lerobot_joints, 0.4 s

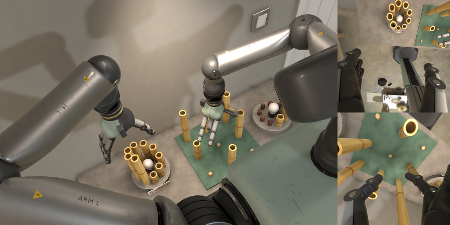R joints 87 17 -107 89 -72 -2 37, 520 -63 1022, -1 0 -100, -56 83 1, 47, tips 0 -33 145, 23 103 129, 0 32 147, -23 103 129. L joints 147 49 -133 123 -75 30 -115, 439 284 1293, 0 0 -100, 0 -100 0, 126, tips 0 76 145, 23 -74 147, 0 -74 147, -23 -74 147. Torso joints 934. Base. Camera -39 272 1953, 60 -17 -78, -44 -89 -15
{"right_j1.pos": 87.3, "right_j2.pos": 17.1, "right_j3.pos": -107.3, "right_j4.pos": 88.8, "right_j5.pos": -71.9, "right_j6.pos": -1.8, "right_j7.pos": 37.4, "right_grip.pos": 38, "right_thumb_x.pos": 0.0, "right_thumb_y.pos": -33.1, "right_thumb_z.pos": 144.7, "right_index_x.pos": 23.0, "right_index_y.pos": 102.7, "right_index_z.pos": 129.0, "right_middle_x.pos": 0.0, "right_middle_y.pos": 32.0, "right_middle_z.pos": 146.8, "right_ring_x.pos": -23.0, "right_ring_y.pos": 102.8, "right_ring_z.pos": 129.1, "left_j1.pos": 146.5, "left_j2.pos": 48.9, "left_j3.pos": -132.7, "left_j4.pos": 122.9, "left_j5.pos": -74.9, "left_j6.pos": 30.4, "left_j7.pos": -115.5, "left_grip.pos": 100, "left_thumb_x.pos": 0.0, "left_thumb_y.pos": 75.7, "left_thumb_z.pos": 144.9, "left_index_x.pos": 23.0, "left_index_y.pos": -74.0, "left_index_z.pos": 146.6, "left_middle_x.pos": 0.0, "left_middle_y.pos": -74.0, "left_middle_z.pos": 146.6, "left_ring_x.pos": -23.0, "left_ring_y.pos": -74.0, "left_ring_z.pos": 146.6, "t1.pos": 933.9, "forward.pos": 0.0, "left.pos": 0.0, "turn_left.pos": 0.0}

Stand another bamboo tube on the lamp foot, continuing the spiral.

{"right_j1.pos": 83.5, "right_j2.pos": 5.0, "right_j3.pos": -108.2, "right_j4.pos": 76.5, "right_j5.pos": -70.0, "right_j6.pos": -1.6, "right_j7.pos": 33.2, "right_grip.pos": 38, "right_thumb_x.pos": 0.0, "right_thumb_y.pos": -33.5, "right_thumb_z.pos": 144.8, "right_index_x.pos": 23.0, "right_index_y.pos": 102.3, "right_index_z.pos": 129.6, "right_middle_x.pos": 0.0, "right_middle_y.pos": 32.2, "right_middle_z.pos": 146.8, "right_ring_x.pos": -23.0, "right_ring_y.pos": 102.8, "right_ring_z.pos": 129.3, "left_j1.pos": 146.5, "left_j2.pos": 48.9, "left_j3.pos": -132.7, "left_j4.pos": 122.9, "left_j5.pos": -74.9, "left_j6.pos": 30.5, "left_j7.pos": -115.4, "left_grip.pos": 100, "left_thumb_x.pos": 0.0, "left_thumb_y.pos": 75.7, "left_thumb_z.pos": 144.9, "left_index_x.pos": 23.0, "left_index_y.pos": -74.0, "left_index_z.pos": 146.6, "left_middle_x.pos": 0.0, "left_middle_y.pos": -74.0, "left_middle_z.pos": 146.6, "left_ring_x.pos": -23.0, "left_ring_y.pos": -74.0, "left_ring_z.pos": 146.6, "t1.pos": 933.9, "forward.pos": 0.0, "left.pos": 0.0, "turn_left.pos": 0.0}
